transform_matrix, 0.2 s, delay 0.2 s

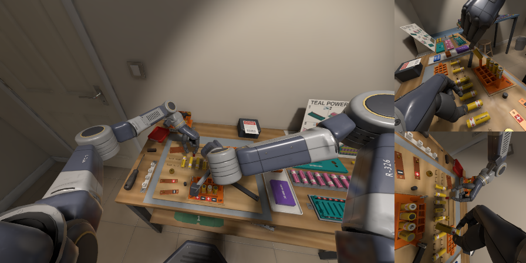R 424 -31 1008, 32 -43 -85, 74 67 -7, 4, tips 16 33 124, 17 59 126, 7 45 63, -10 43 56, -22 42 51. L 519 94 926, -40 -3 -92, -2 100 -2, 10, tips 15 -29 124, 16 -65 125, 6 -44 74, -10 -40 66, -22 -39 59. Base. Camera 117 10 1459, 71 9 -69, 13 -99 0
right matrix: -0.598 0.737 0.316 0.424 0.603 0.673 -0.428 -0.031 -0.528 -0.066 -0.847 1.008; gripper: 0.004; thumb: 0.016 0.033 0.124; index: 0.017 0.059 0.126; middle: 0.007 0.045 0.063; ring: -0.010 0.043 0.056; little: -0.022 0.042 0.051
left matrix: -0.917 -0.025 -0.399 0.519 -0.014 0.999 -0.029 0.094 0.400 -0.021 -0.916 0.926; gripper: 0.010; thumb: 0.015 -0.029 0.124; index: 0.016 -0.065 0.125; middle: 0.006 -0.044 0.074; ring: -0.010 -0.040 0.066; little: -0.022 -0.039 0.059
base: 0.000 0.000 0.000

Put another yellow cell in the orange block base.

right matrix: -0.483 0.811 0.332 0.400 0.599 0.582 -0.550 -0.022 -0.639 -0.067 -0.766 0.988; gripper: 0.000; thumb: 0.018 0.049 0.119; index: 0.019 0.043 0.119; ring: -0.011 0.043 0.056
left matrix: -0.907 -0.007 -0.420 0.521 0.000 1.000 -0.017 0.097 0.420 -0.015 -0.907 0.925; index: 0.015 -0.065 0.125; middle: 0.006 -0.043 0.074
